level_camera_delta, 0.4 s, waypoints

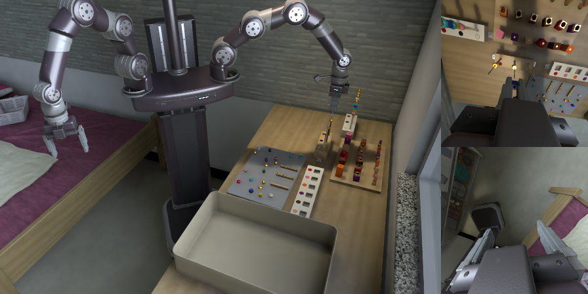R -555 650 901, 0 100 0, -97 0 -26, 94. L 468 719 1249, 0 100 0, -42 0 -91, 13. Base. Camera 951, -3 59 81, 100 4 0

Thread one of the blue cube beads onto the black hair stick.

R500500500500500500500 L500524500500500500487 B500500500
